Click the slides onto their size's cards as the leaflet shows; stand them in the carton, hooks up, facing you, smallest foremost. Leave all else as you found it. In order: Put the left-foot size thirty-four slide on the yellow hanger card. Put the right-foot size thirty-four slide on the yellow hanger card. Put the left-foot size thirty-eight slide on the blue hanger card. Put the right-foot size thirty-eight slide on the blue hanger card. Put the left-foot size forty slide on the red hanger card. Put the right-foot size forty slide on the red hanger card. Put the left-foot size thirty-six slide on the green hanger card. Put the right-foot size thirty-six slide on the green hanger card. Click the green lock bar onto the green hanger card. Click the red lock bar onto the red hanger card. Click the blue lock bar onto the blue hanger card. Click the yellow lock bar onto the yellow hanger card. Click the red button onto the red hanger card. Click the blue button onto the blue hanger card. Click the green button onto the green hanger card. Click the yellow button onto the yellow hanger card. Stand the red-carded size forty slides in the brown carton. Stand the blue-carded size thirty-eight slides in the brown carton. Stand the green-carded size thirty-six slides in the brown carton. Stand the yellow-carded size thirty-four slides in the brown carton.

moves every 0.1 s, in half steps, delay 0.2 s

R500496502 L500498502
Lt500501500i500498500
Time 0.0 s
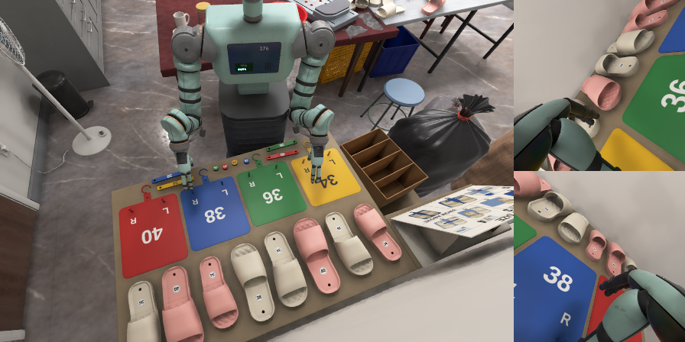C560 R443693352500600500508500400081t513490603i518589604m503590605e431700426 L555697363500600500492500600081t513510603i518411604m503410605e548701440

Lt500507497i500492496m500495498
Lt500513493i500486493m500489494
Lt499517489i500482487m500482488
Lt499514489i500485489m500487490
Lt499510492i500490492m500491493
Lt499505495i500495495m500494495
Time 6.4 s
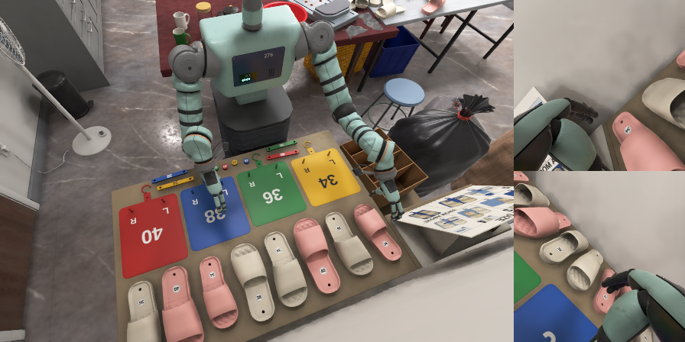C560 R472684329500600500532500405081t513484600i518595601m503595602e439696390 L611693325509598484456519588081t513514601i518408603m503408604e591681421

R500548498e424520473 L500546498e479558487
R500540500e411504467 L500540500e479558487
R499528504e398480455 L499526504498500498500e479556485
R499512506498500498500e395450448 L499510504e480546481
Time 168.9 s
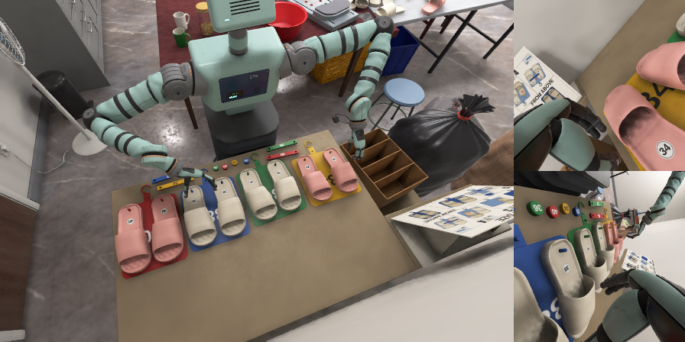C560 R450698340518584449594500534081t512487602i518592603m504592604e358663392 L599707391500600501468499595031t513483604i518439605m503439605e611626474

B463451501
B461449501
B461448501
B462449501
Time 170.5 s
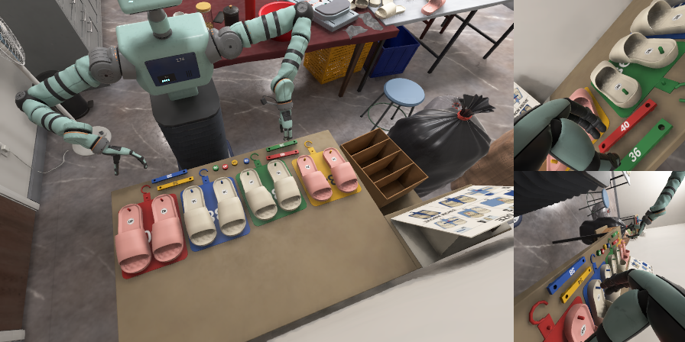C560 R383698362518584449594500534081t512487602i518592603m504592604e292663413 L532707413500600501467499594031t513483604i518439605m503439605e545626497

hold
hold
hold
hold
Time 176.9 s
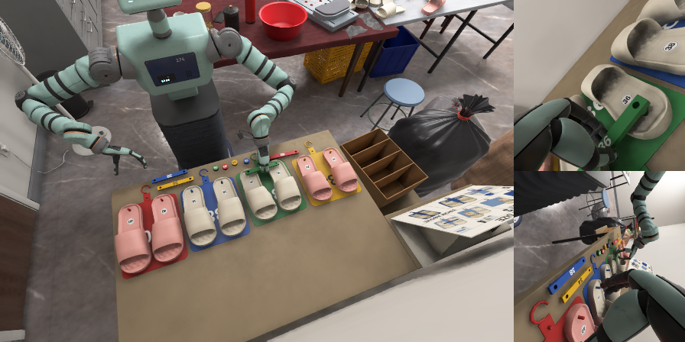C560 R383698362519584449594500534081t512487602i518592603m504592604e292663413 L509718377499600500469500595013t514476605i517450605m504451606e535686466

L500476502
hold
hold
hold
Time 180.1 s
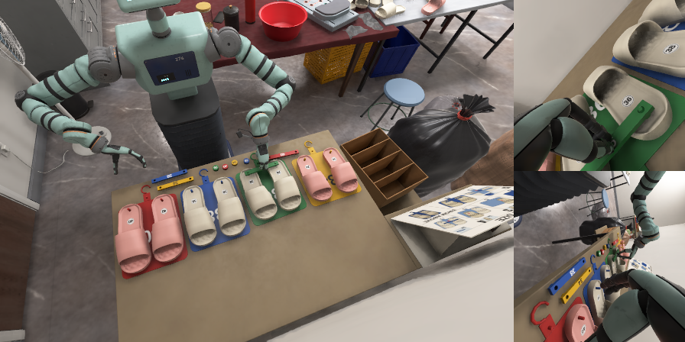C560 R382698363519584449594500534081t512487602i518592603m504592604e292663413 L508717378500600499468501595000t513466605i517455606m504458605e535686466

L504520499t502487495
L504494499
L508464501
L519440513t502495498i500501499m500497500
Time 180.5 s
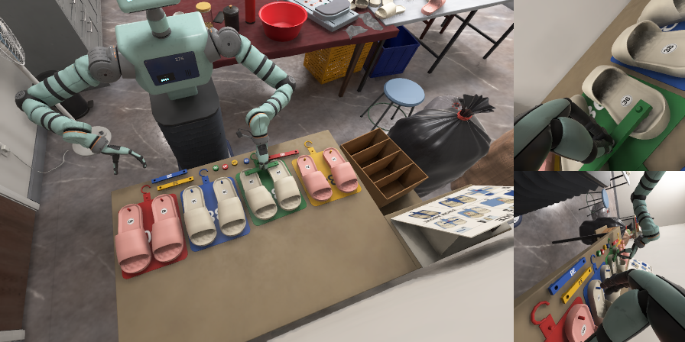C560 R382698362519584449594500534081t512487602i518592603m504592604e293663413 L508717379499600500468500595000t512465604i517459605m503460605e535686466

L530438533498502500500t501508500i501490501m500487501
L546466555498504500500t501516501i500484501m500483501
L563500566500506500500t501516501i500484500m500485500
L571516568m500490500e515476595
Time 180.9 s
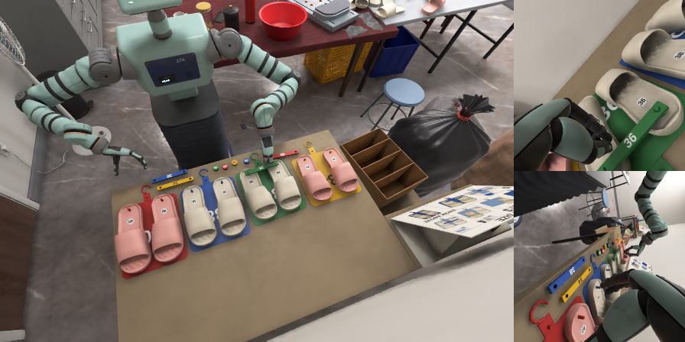C560 R383698362519584449594500534081t512487602i518592603m504592604e292663413 L513707382499600499469500595000t512467604i518455606m503453605e539680468

L571520564500504500500e506478592
L556526553500504498500t500502500e501484573
L540528540502504498500i500499500e497492549
L520516523
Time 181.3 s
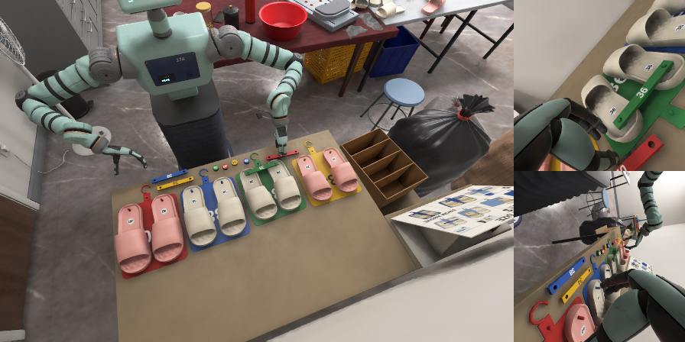C560 R383698362519584449594500534081t512487602i518592603m504592604e292663413 L528711397499600499472501596027t513480605i518441605m503441605e543674489

hold
L500500502
hold
L498502500
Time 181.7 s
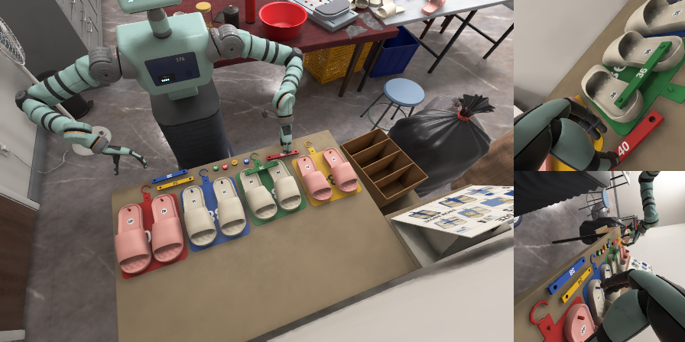C560 R383698362519584449594500534081t512487602i518592603m504592604e292663413 L532714401500600500474500596028t513481605i518440605m503440605e542673496

L498524500
L498546502
L498548502
L498538502t500497500i500503500m500503500
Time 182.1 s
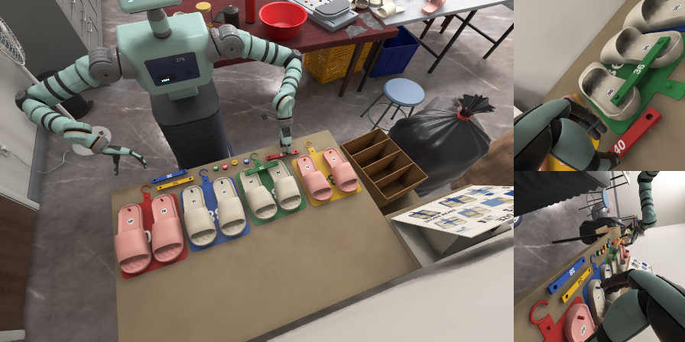C560 R383698362519584449594500534081t512487602i518592603m504592604e292663413 L532719401500600500474500596028t513481605i518440605m503440605e542674496

L498520502t500494500i500506500m500505500
L498506502m500505500
Lt500495500i500506500m500505500
Lt500496500i500506500m500505500
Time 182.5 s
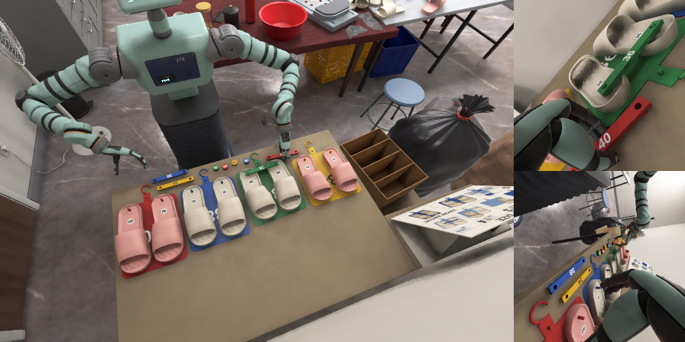C560 R383698362519584449594500534081t512487602i518592603m504592604e292663413 L532726401500600500474500596022t513478605i518444606m503443605e539680496

Lt500496500i500506500m500505500
Lt500501500i500501500m500503500
Lt500494498i500504498m500501499
Lt501489496i500506497m500502498
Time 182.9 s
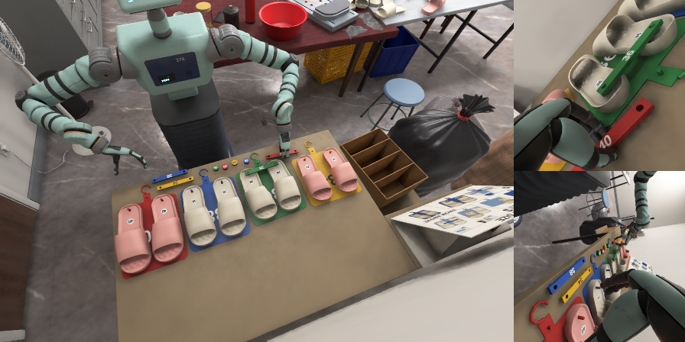C560 R383698362519584449594500534081t512487602i518592603m504592604e292663413 L531726401500600500474500596015t513476605i518448606m503448606e539680496

Lt501485495i500508497m500503498
Lt501487496
L500492502
L500466502
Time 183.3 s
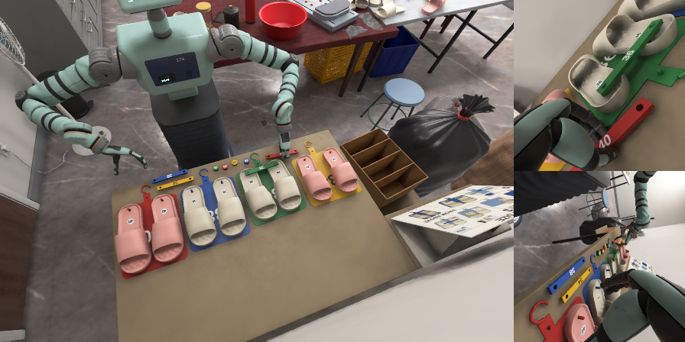C560 R383698362519584449594500534081t512487602i518592603m504592604e292663413 L532726401500600500474500596014t513474604i518449605m503448605e539680496

L498434500
L491412497
L480408491500498500500
L455430476
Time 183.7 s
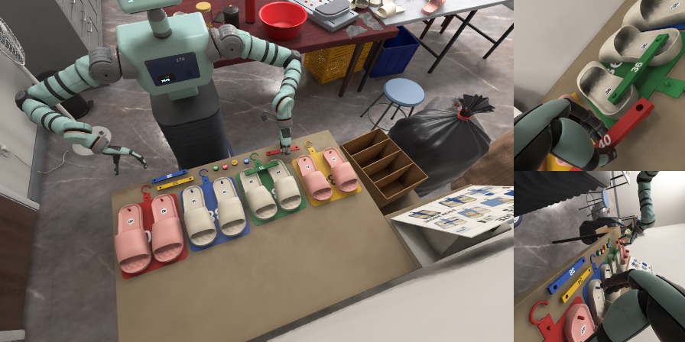C560 R383698362519584449594500534081t512487602i518592603m504592604e292663413 L531716401500600500473500596014t513474604i518448605m503448605e541675496

L426458461500498500500
L412480451500498502500e492536408
L408492450500498502500
L408496452
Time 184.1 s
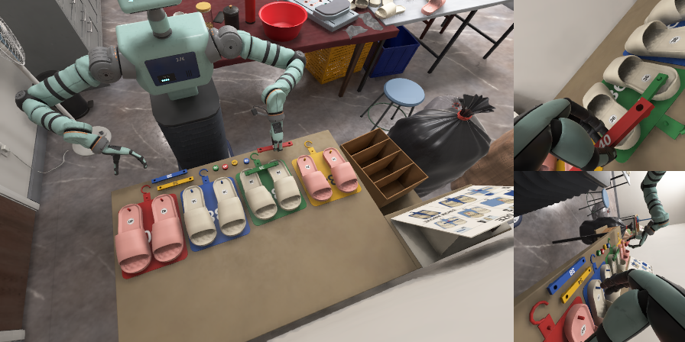C560 R383698362518584449594500534081t512487602i518592603m504592604e292663413 L519704394500600500472500596013t513474604i518448605m503448605e545670486

L408496452498498500500
L406496452498496500500
L406496452
L408496452500498502500
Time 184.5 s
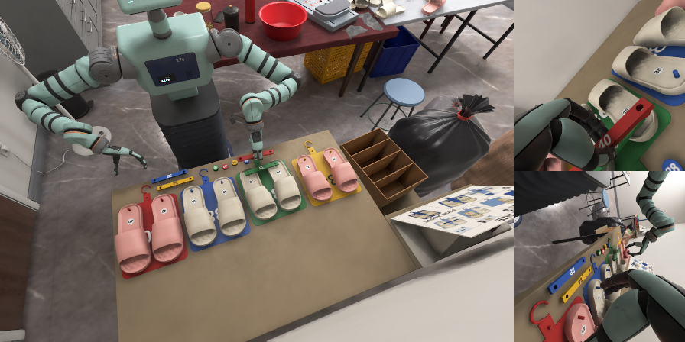C560 R383698362518584449594500534081t512487602i518592603m504592604e292663413 L499704382500600500470500595013t513474604i518448605m503448605e539678464

L410498451e436520414
L410496451498498502500
L408496454498496502500
L408496454
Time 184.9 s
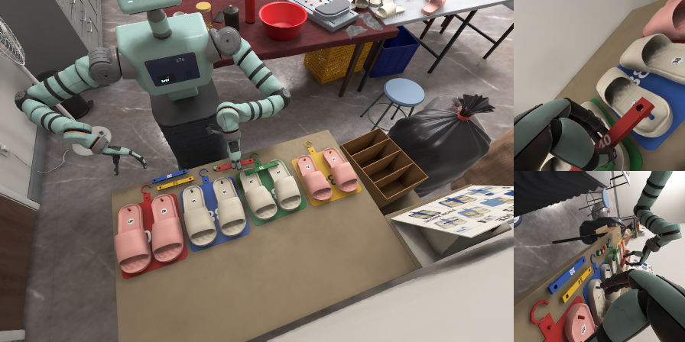C560 R383698362518584449594500534081t512487602i518592603m504592604e292662413 L479704371499600500468499595013t513474604i518448605m503448605e527683442

L410496453498498500500
L422498459
L437498469498498502500
L465498484498498502500
